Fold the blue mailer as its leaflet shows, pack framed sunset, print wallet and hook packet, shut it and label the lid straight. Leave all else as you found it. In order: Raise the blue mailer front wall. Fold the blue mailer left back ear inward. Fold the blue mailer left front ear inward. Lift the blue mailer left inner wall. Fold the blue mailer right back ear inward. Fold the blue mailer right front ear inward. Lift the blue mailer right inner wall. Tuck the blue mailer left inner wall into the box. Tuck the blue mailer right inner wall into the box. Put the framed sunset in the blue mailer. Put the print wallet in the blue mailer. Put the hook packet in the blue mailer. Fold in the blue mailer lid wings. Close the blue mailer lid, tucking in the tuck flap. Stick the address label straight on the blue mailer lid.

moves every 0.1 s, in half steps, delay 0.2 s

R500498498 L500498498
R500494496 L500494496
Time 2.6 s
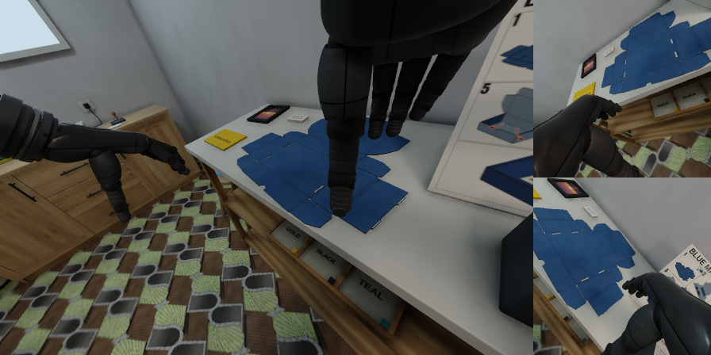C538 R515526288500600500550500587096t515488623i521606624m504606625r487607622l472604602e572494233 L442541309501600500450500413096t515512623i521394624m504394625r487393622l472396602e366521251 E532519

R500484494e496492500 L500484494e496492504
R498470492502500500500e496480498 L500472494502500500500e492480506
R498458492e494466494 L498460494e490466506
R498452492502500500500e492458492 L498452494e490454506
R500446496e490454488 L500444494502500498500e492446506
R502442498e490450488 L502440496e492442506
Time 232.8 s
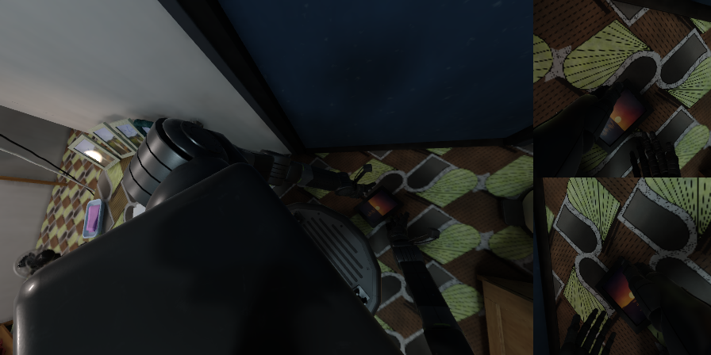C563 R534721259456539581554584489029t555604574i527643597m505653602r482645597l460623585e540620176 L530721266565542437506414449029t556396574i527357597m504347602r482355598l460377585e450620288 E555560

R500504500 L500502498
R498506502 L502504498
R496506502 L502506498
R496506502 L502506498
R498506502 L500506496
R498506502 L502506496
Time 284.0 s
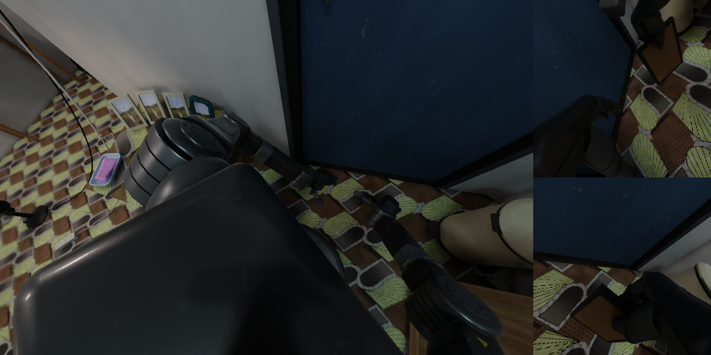C565 R581716295500600500581500559007t515536624i522559625m504558625r488556621l472556609e560611228 L524706318494600498407493465096t515512623i521394624m504394625r488393622l472396602e451604337 E555560

B436469486
B436469487
Ri500485494 B436469487
B437469487
B440471487
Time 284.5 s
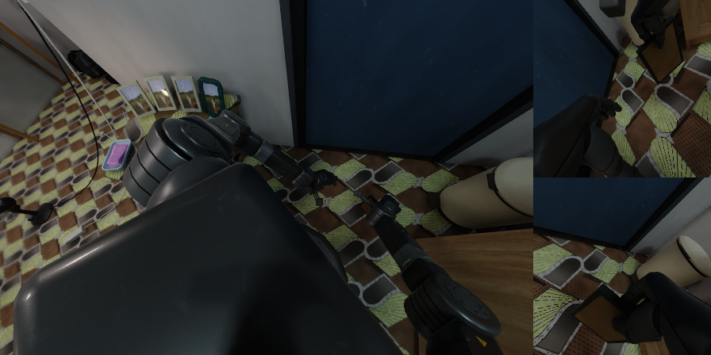C565 R581715295500600500581500559007t515536624i519559625m505558625r488556621l472556609e560611229 L524706318494600498407493465096t515512623i521394624m504394625r488393622l472396602e451604338 E555560

B444473488
B449475489
B456478491
B464482493
B472487494
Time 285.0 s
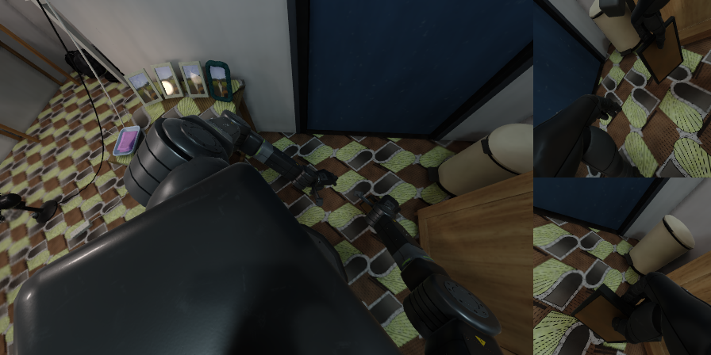C565 R581715296500600500581500559007t515536624i519559625m505558625r488556621l472556609e560611229 L525706318494600498407494465096t515512623i521394624m504394625r488393622l472396602e451604337 E555560

B480491496
B490495498
hold
hold
L500500500
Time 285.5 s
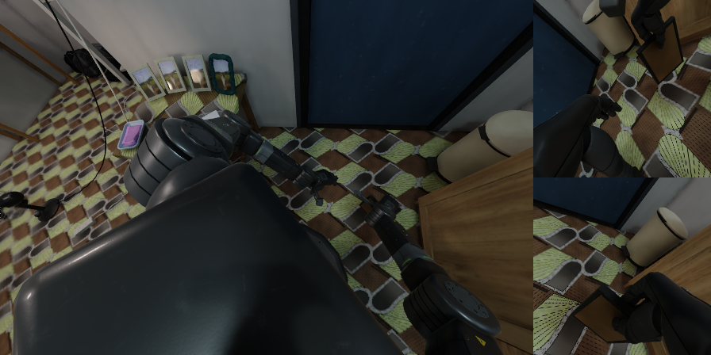C565 R581715296500600500581500559007t515536624i519559625m505558625r488556621l472556609e559611226 L525706318494600498407494465096t515512623i521394624m504394625r488393622l472396602e451604336 E555560

hold
hold
hold
hold
hold
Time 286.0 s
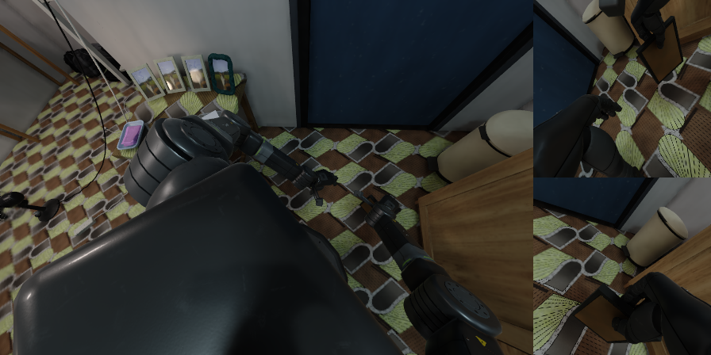C565 R581715295500600500581500559007t515536624i519559625m505558625r488556621l472556609e558611225 L524706318494600498407493465096t515512623i521394624m504394625r488393622l472396602e450604335 E555560

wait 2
Rt500522491i501485494m499495498r500496498
R500492498 L500492500
R504472490504500496500e533502465 L500468506
R509446484506500490500e558498438 L498440514
R513426478510502486500e570492426 L499420520
R511412476512500486500e570484428 L499408522
R513402472513500484500e566478430 L499396526
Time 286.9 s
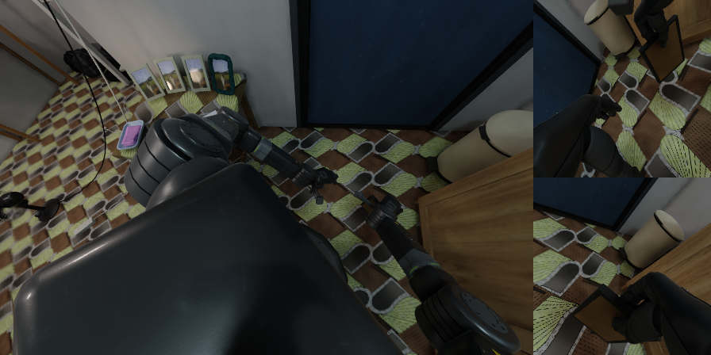C565 R582711294503600502581497559007t515536624i520559625m504558625r488556621l472556609e564611219 L524701319494600498407494465096t515512623i521394624m504394625r488393622l472396602e449601337 E555560

R513398472513500482500e558476436 L499390526
R513398472513500482500e550476442 L497388526
R513400472511500484500e542474447 L499390526
R513400472511500484500e538472451 L499390526
R513400472511502482500e535474453 L499392526
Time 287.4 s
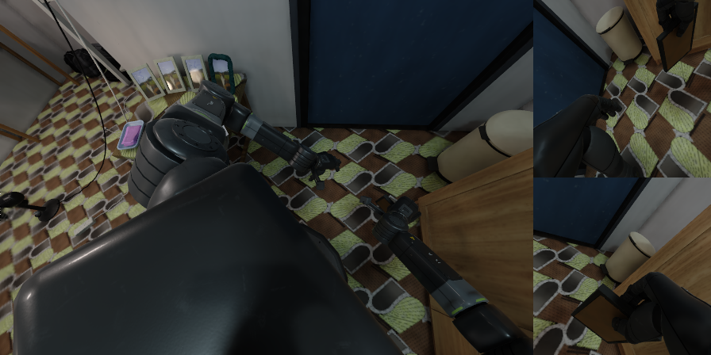C565 R586688288517598512579479557007t515536624i520559625m504558625r488556621l472556609e580606203 L524677325494600498407494465096t515512623i521394624m504394625r488393622l472396602e443585347 E555560

R513402470513502482500e531474455 L497390526
R517402469513500482500e529472455 L499390526
R517406469513500480500e525472457 L499388526500502500500
R517416469517500475500e517480459 L497392526
R517422469521500469500e511484462 L497390526
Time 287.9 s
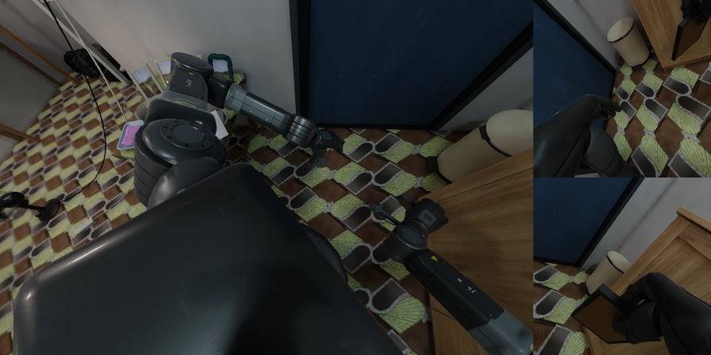C565 R590664282531592522576462553007t515536624i520559625m504558625r488556621l472556609e588599191 L523650332494600498407494465096t515512623i521394624m504394625r488393622l472396602e435569352 E555560

R519426467523500467500e507488462 L499390526
R519426467523500465500e507488464 L499390524
R519428465521500467500e507486464 L499392524
R519428465521500467500e505486466 L499390526
R521426467523500467500e505484468 L499390526
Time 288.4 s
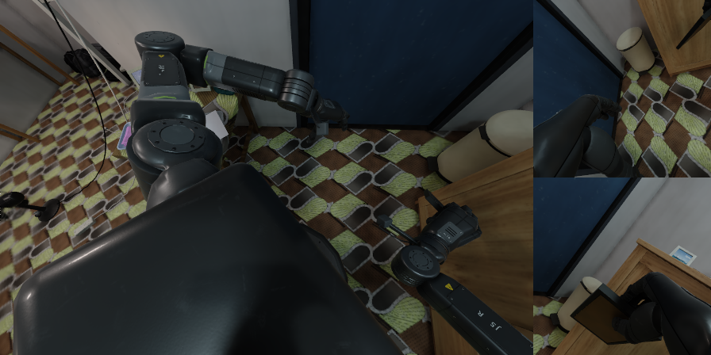C565 R596645275552577537563436544007t515536624i520559625m504558625r488556621l472556609e592595182 L523624339494600498406494465096t515512623i521394624m504394625r488393622l472396602e428556352 E555560

R521428467523500465500e505484470 L497402522
R523428467523500465500e505482474 L498440512
R523428467523500465500e505482474
R523428467523500465500e505482476 L500496498
R519436471521500469500e505484480
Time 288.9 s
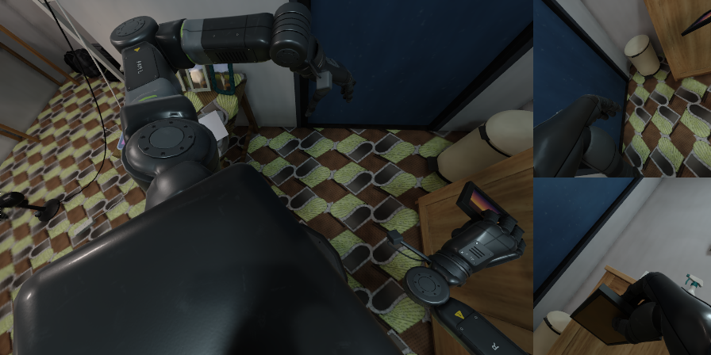C565 R602627268570552549543415530007t515536624i520559625m504558625r488556621l472556609e594591174 L522601345494600498406494465096t515512623i521394624m504394625r488393622l472396602e424550350 E555560

R513458482513500482500
hold
R500496498
hold
hold
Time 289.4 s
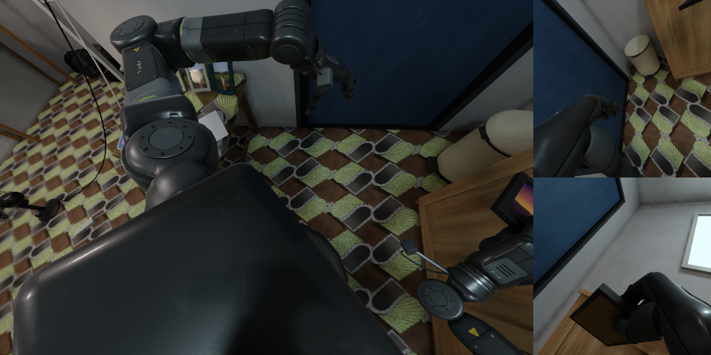C565 R606614263577531555526405518007t515536624i520559625m504558625r488556621l472556609e595587169 L522601345494600498406494465096t515512623i521394624m504394625r488393622l472396602e424550351 E555560

hold
R500490498502502498500e488506488 L498490498
R500476498e469508473 L498478498e500488498
R500460498e457500465 L498462498e500476496
R498450498e453486465 L498450498e500468496
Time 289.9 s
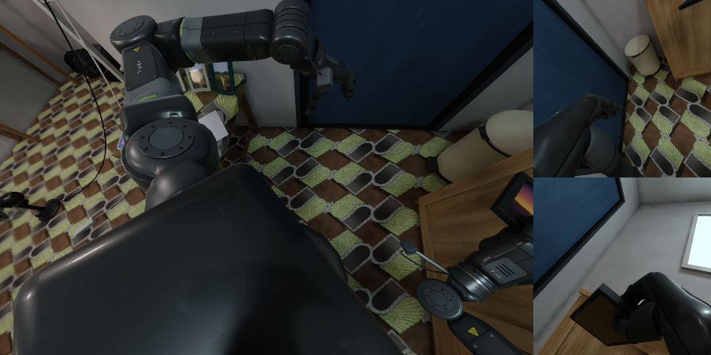C565 R606614263578531555525405518007t515536624i520559625m504558625r488556621l472556609e594588169 L522601345494600498406493465096t515512623i521394624m504394625r488393622l472396602e424550350 E555560

R498440498500498498500e453478467 L500440498e500462494
R498440498e455474471 L500440498e500462494
R500448498e461470481 L500446498e500464494
R500450498e466468487 L500448498e500462494
R500454498502500500500e470466491 L500454498e498462494
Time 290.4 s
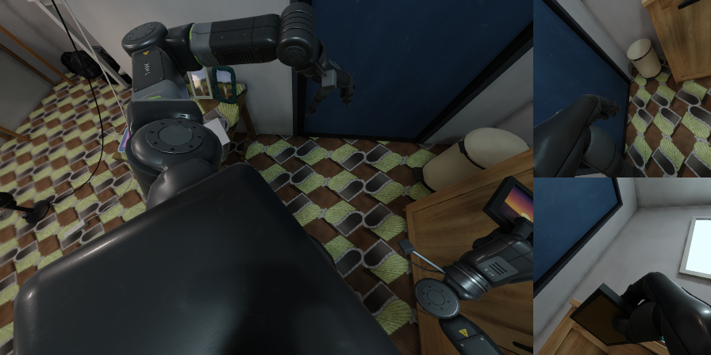C565 R612613267578530555524405517007t515536624i520559625m504558625r488556621l472556609e589596164 L528601349494600498406494466096t515512623i521394624m504394625r488393622l472396602e430554354 E555560

R498454498e472466493 L500454500e498462494
R498454498e472466493 L500454498e500462494
R500452498e472466493 L500452500e500462494
R500454498e472466493 L500454498e500464494
R500452498500500500500e472468493 L500452498e500464494
